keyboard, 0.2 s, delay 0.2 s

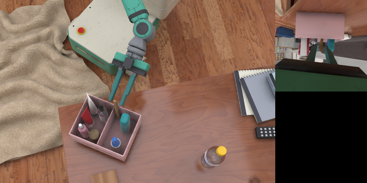R -70 1156 397, -37 35 -86, 90 -9 -42, 34. Camera 1312, 1 94 35, 100 -1 0

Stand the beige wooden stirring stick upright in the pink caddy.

> d2 r11 w7
